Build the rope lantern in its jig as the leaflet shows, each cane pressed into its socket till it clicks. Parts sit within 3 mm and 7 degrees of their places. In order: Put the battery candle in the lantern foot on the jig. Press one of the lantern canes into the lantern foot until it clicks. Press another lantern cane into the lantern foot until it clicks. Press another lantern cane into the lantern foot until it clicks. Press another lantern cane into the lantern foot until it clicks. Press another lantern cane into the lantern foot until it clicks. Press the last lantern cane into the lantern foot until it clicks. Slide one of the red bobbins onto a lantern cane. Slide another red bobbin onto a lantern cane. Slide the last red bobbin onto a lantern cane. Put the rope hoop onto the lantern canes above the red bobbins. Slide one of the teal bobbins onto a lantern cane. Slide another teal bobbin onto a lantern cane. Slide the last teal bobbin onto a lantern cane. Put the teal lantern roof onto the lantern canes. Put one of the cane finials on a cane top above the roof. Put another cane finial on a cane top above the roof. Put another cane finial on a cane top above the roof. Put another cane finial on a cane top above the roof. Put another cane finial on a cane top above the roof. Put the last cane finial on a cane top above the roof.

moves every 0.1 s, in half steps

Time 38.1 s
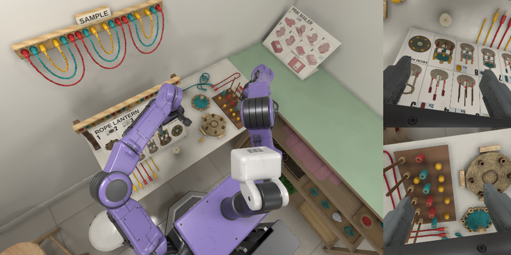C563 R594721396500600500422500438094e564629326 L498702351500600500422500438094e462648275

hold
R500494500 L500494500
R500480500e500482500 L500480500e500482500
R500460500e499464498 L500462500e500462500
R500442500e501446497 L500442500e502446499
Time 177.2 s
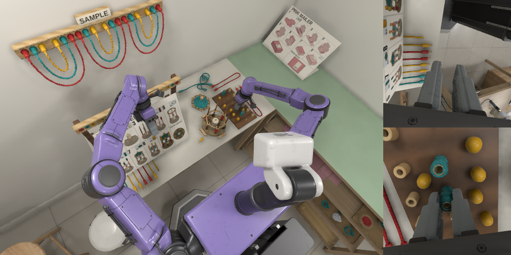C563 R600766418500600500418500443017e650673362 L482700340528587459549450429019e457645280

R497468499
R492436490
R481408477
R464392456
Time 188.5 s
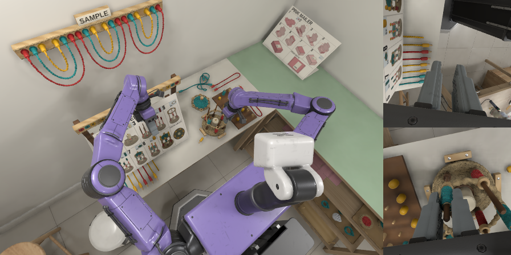C563 R574745383500600500418501443017e653673360 L482700340528587459549450429019e457645280

R500502500
hold
R500500500500500500510
hold
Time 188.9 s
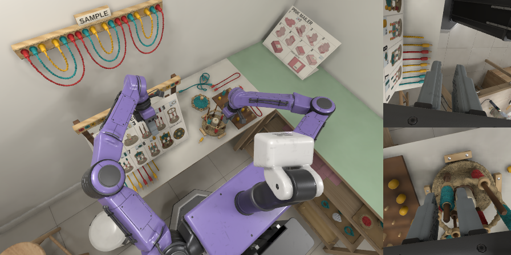C563 R574745383500600500418501443027e653673360 L482700340528587459549450429019e457645280

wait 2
R500498500
R500486500
R500468500
R500432500
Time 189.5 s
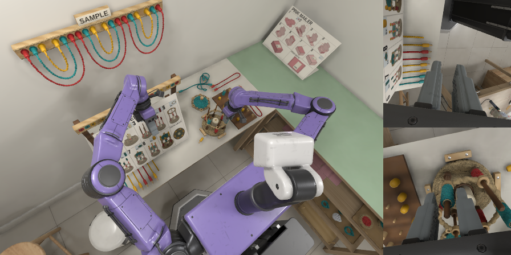C563 R574743383500600500418501443027e653673359 L482700340528587459549450429019e457645280

R501406508
R503404542
R509426580
R513458619
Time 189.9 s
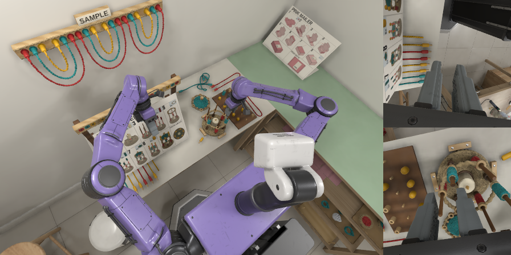C563 R575730389500600500418500443027e654672359 L482700340528587459549450429019e457645280

R515488642e462470529
R516514652e453472535
R516534652e443480541
R516556646
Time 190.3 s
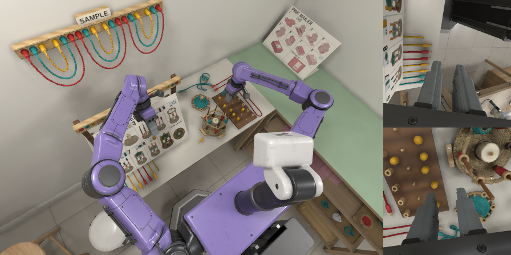C563 R577731411500600499417500444027e647667364 L482700340528587459549450429019e457645280

R513574638501500502503
R513590632
R514600627
R513602621
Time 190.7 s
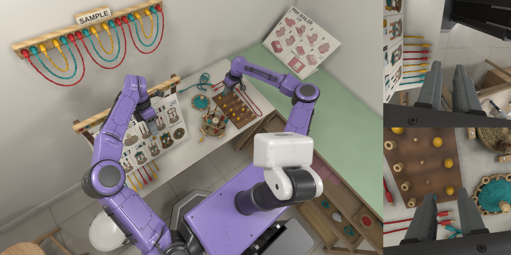C563 R579744430500600498417499444030e636667371 L482700340528587459549450429019e457645280

R512596613504498499500
R510580590
R506560568
R505536541
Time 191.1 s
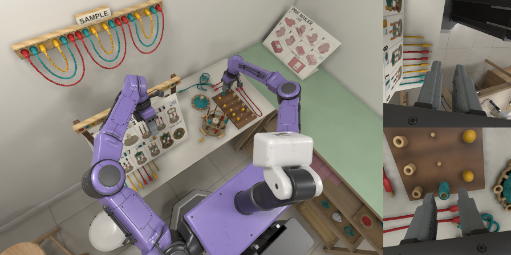C563 R581755444500600499418500443030e622672376 L482700340528587459549450429019e457645280

hold
hold
hold
R500502500
hold
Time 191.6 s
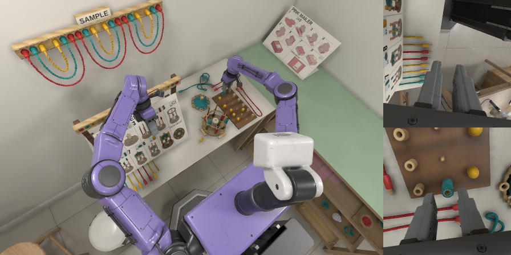C563 R581757446500600500418500443030e620673377 L482700340528587459549450429019e457645280

hold
hold
R500518500
R501536502e493524503
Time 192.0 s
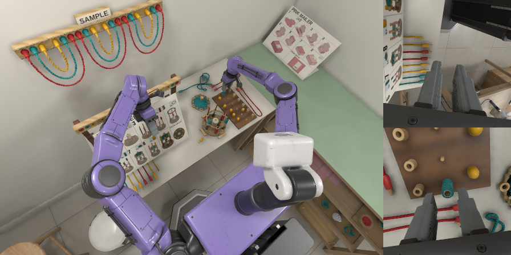C563 R581758446500600500418500443030e620673377 L482700340528587459549450429019e457645280

R499552503
R499556503
R499544503
hold
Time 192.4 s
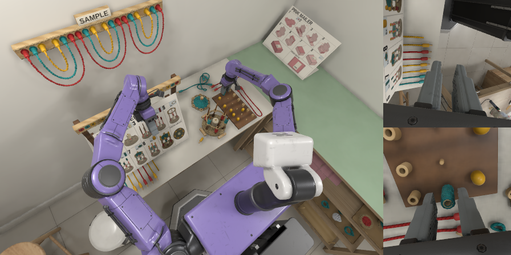C563 R581766446501600500418500443030e617678378 L482700340528587459549450429019e457645280

hold
R499502498501500502483
hold
hold
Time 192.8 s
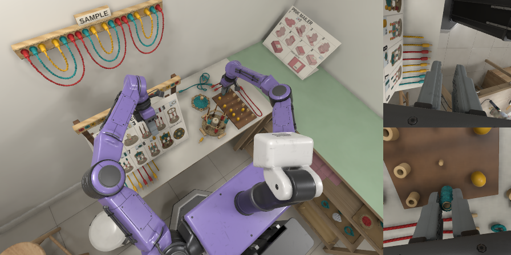C563 R581766446500600500418500443017e617679378 L482700340528587459549450429019e457645280

R500500500
R500498500500500500496
R500488500
R499472498
R496442491
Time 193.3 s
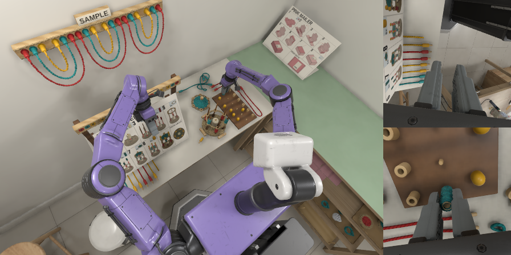C563 R581765446500600500418500443017e618678378 L482700340528587459549450429019e457645280

R492418478
R478402453
R469400428
R457402407e565452474
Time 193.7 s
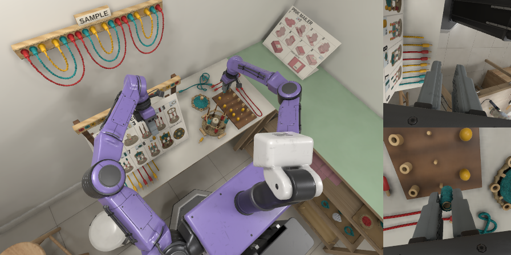C563 R578753441500600500418500443017e624670376 L482700340528587459549450429019e457645280

R452406396e560460473
R449406393e552466474
R448408391e542466476
R450408390e535470478
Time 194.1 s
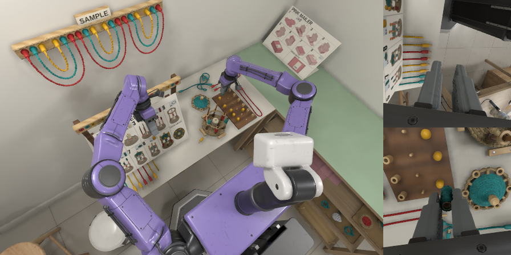C563 R571739426500600501418500443017e633665372 L482700340528587459549450429019e457645280

R450410390
R454412394
R456418401
R464434422
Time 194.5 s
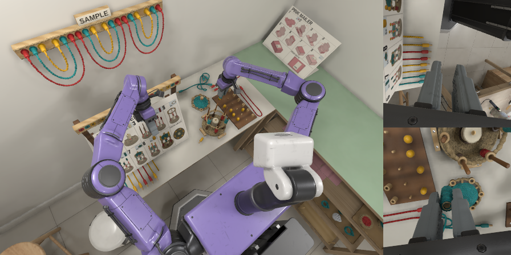C563 R564726411500600501418500443017e637660369 L482700340528587459549450429019e457645280

R474452441
R485472465
R491486482
hold
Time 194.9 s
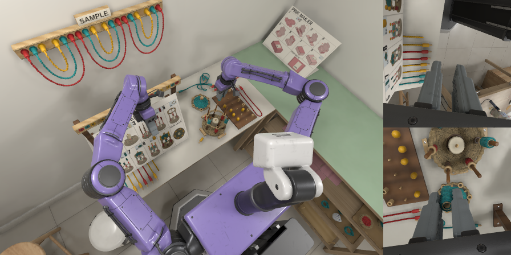C563 R561720403500600500418500443017e637657368 L482700340528587459549450429019e457645280

hold
hold
R500512500
R500524500
R502542499
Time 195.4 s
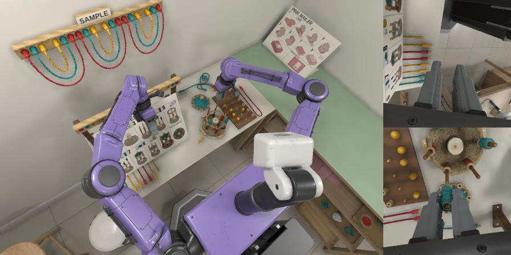C563 R561721403500600500418500443017e637657368 L482700340528587459549450429019e457645280

R501554497
R499566498e496522508
R499574498e495528510
R500586500
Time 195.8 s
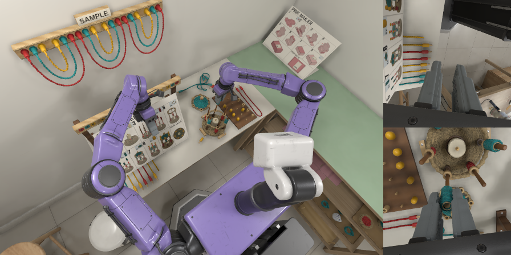C563 R561730403500600500418500443017e636660369 L482700340528587459549450429019e457645280

R500594500
R502586499
R502568499
R500542500
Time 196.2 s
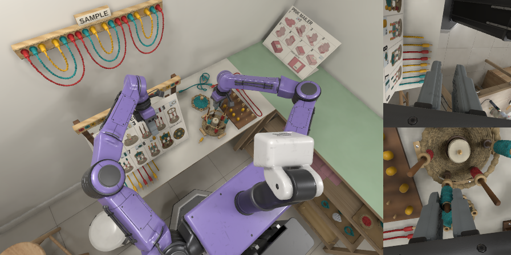C563 R561742403500600500418500443017e635664371 L482700340528587459549450429019e457645280

hold
hold
hold
hold
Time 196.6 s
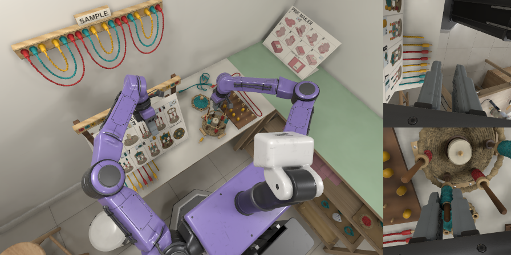C563 R561745403500600500418500443017e634664371 L482700340528587459549450429019e457645280

hold
R500500500500500500510
hold
hold
hold
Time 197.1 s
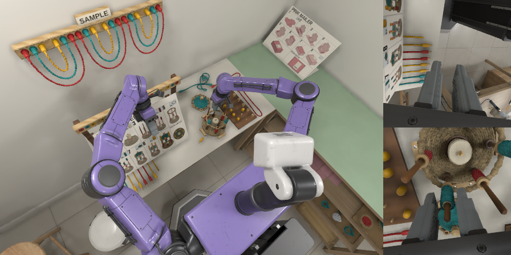C563 R561745403500600500418500443027e634664371 L482700340528587459549450429019e457645280

R500492500
R500478500
R500448500
R499412503
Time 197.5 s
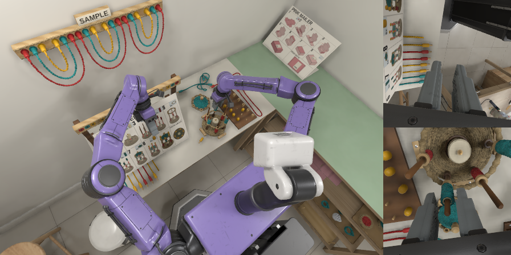C563 R561741403500600500418500443027e635664371 L482700340528587459549450429019e457645280

R488410519500492500504e496474495
R472442545500478500500e464482511
R453494575499464498504e430500529
R439540598499452498500
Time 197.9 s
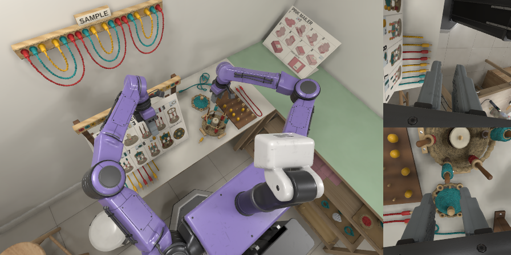C563 R557733410500600500424500435035e632660371 L482700340528587459549450429019e457645280

R432568609500448500503
R431580611500446500500
R439574598503452501500
R450560577503462501500
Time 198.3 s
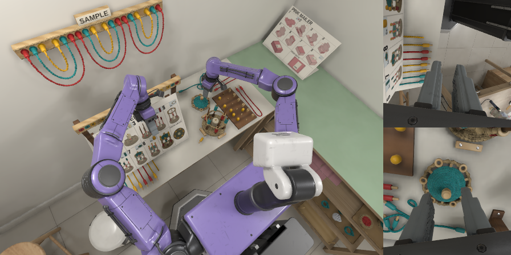C563 R547744425501600499444499417038e614665377 L482700340528587459549450429019e457645280

R466542551503474501500
R482524530
hold
hold
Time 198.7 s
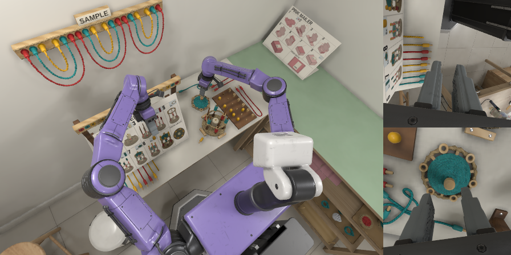C563 R544748430501600499451500413038e606669379 L482700340528587459549450429019e457645280

hold
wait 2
R497516499500500500497
R497534497500500500496
R496566495e492534501
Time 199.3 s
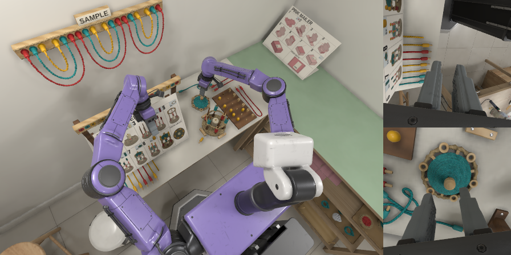C563 R544749431500600500451500413034e605670379 L482700340528587459549450429019e457645280

R496590495500498500497
R496594495
R497580497
R499552498
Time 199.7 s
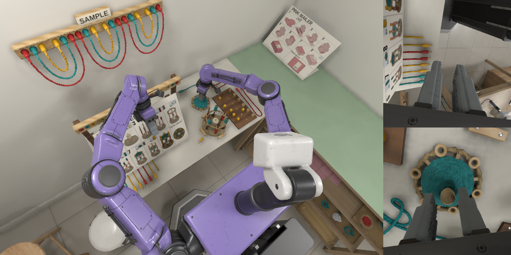C563 R543762430501600499452500412031e602676379 L482700340528587459549450429019e457645280

hold
hold
R500502500501500502497
hold
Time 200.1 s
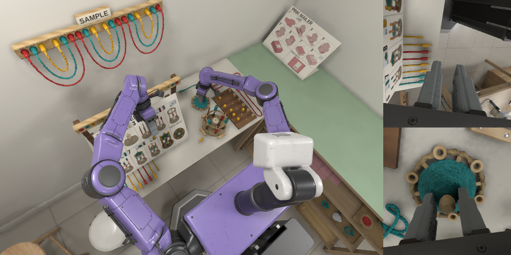C563 R543765430500600500452500412030e601678379 L482700340528587459549450429019e457645280

hold
R500500500500500500497
hold
R500500500500500500497
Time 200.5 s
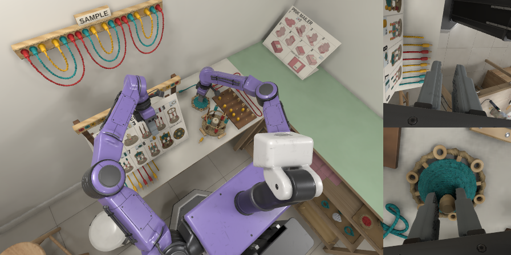C563 R543765430500600500452500412025e602678379 L482700340528587459549450429019e457645280

hold
R500500500500500500497
hold
R500500500
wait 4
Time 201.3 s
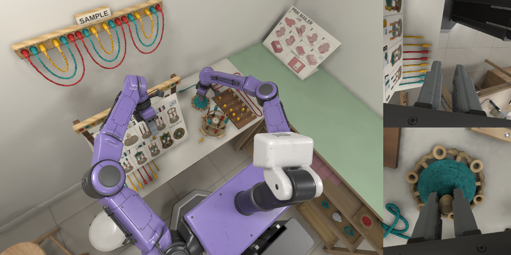C563 R543765430500600500452500412020e602678379 L482700340528587459549450429019e457645280

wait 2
R500488500
R500472500
R501440497
R504410492
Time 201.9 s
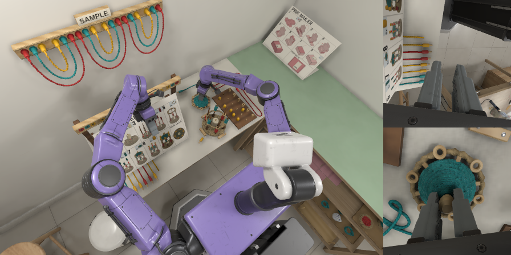C563 R543761430500600500452500412020e602676379 L482700340528587459549450429019e457645280

R506384483e543442495
R512368474500498500500e553442493
R515360467
R518356461500496500500
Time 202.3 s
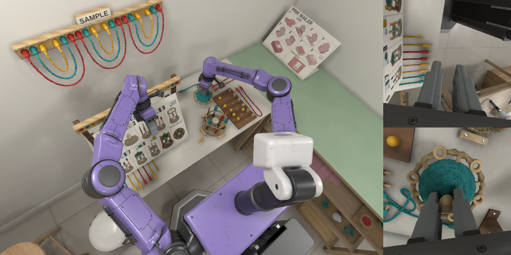C563 R545742426500600500452500412020e609667378 L482700340528587459549450429019e457645280

R522358456
R525364446499496498500
R533384428499496498500e571456473
R541408405e585472470
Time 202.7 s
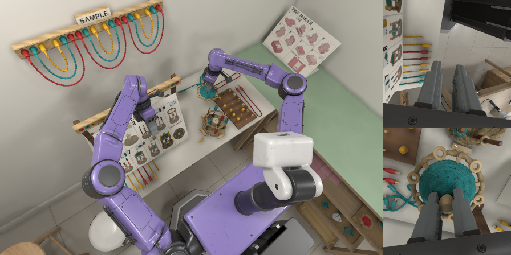C563 R548723418500600501454500411020e618658375 L482700340528587459549450429019e457645280

R551446387499496498500
R557476374
R559498373497496499500
R555510379
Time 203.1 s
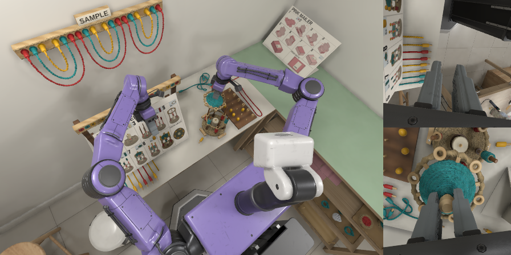C563 R557718401500600501455501411020e633657370 L482700340528587459549450429019e457645280

R544510400
R532510426498498501500
R519506454
hold
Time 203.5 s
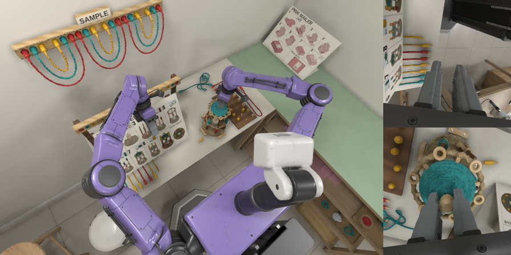C563 R562720390499600500456500410020e642660366 L482700340528587459549450429019e457645280

R505502490499500498497
R500500496499500498509
hold
hold
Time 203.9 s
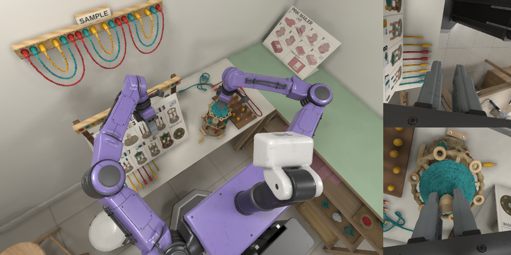C563 R562720389500600500456500410019e642660366 L482700340528587459549450429019e457645280

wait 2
R503508501497500497500
R503518501495500493500
R503526501
R500528500496500495500
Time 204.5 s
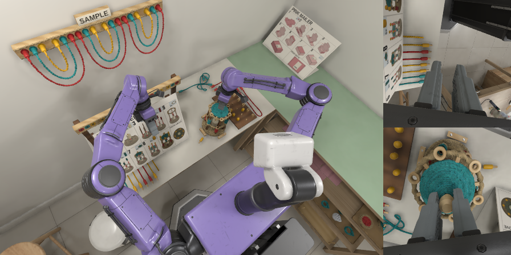C563 R562722389502600498456499410019e641660366 L482700340528587459549450429019e457645280

R500528500
R502524499
R502516499
hold
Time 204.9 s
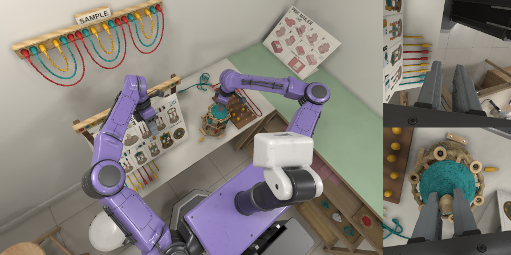C563 R562725389503600497456499410020e640661367 L482700340528587459549450429019e457645280

R500506500
Re501508502
hold
hold
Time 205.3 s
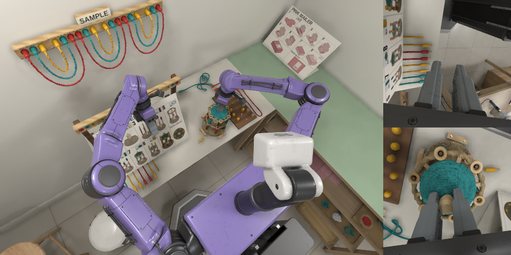C563 R562726389503600497456499410019e640661367 L482700340528587459549450429019e457645280

hold
hold
R500508500
R500518500
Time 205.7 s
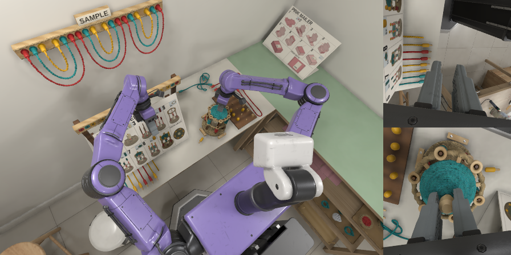C563 R562726389503600497456499410019e640662367 L482700340528587459549450429019e457645280

R500526500
R500530500
R500522500
hold
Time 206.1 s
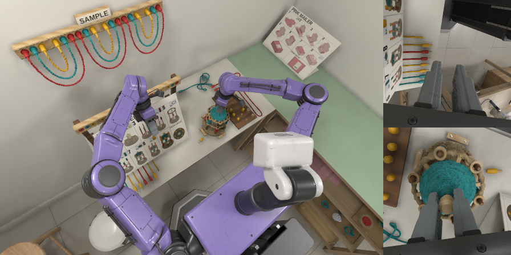C563 R562730389503600497456499410020e640663368 L482700340528587459549450429019e457645280

hold
hold
hold
R500502500499500498515
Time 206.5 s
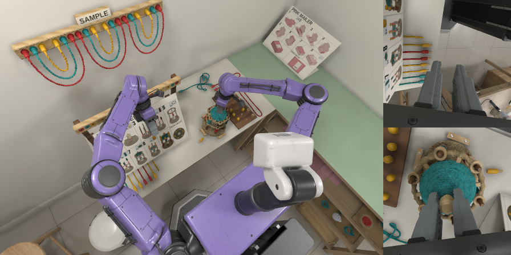C563 R562730389503600497456499410019e640663368 L482700340528587459549450429019e457645280

hold
hold
hold
R500492500
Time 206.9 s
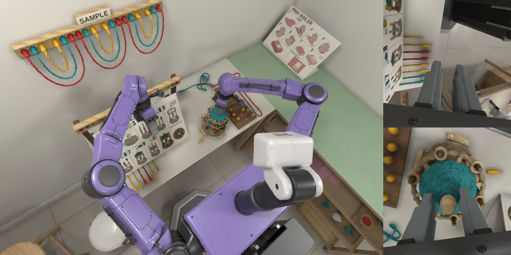C563 R562731389504600497456499410034e639663368 L482700340528587459549450429019e457645280

R500480500
R503456501
R507426502
R527424505501510502500
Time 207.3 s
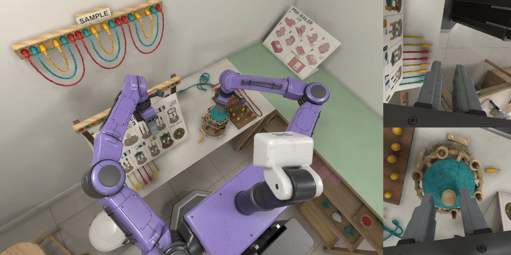C563 R563724390504600497456499410034e640661367 L482700340528587459549450429019e457645280

R560448505503524501500
R590490507503538501500
R612526509503546501500
R613554515501550502497
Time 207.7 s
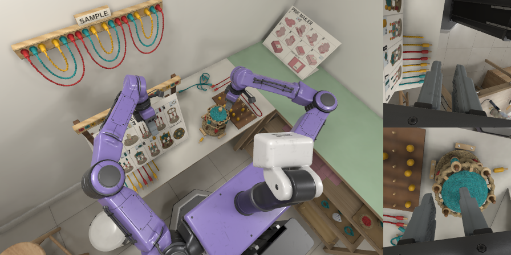C563 R575722391502600498441500419034e650666362 L482700340528587459549450429019e457645280

R600572522503552501500
R580590530502552499500
R558604540502554499500
R544618548502554499500
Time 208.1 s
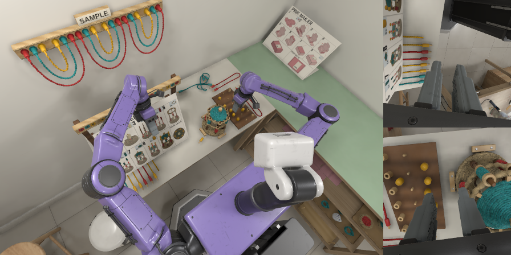C563 R587734395501600498422500438031e658677354 L482700340528587459549450429019e457645280

R537626552503554501500
R533628554504552500500
R530624553504548500500
R524608547504542500500
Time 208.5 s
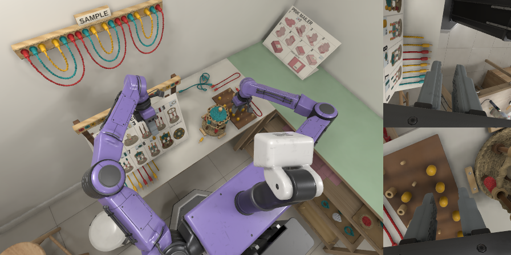C563 R591753403501600499408500461031e657678355 L482700340528587459549450429019e457645280

R519584538503532501500
R512556526503522501500
hold
hold
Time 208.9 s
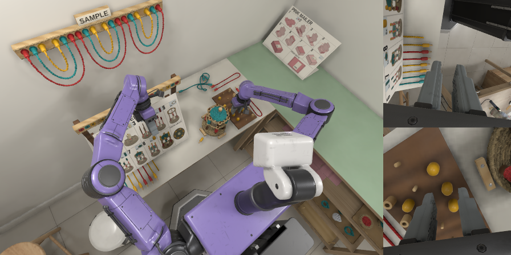C563 R593762407500600499404500472031e654676358 L482700340528587459549450429019e457645280

R501504502
hold
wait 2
R500518500
R500536500
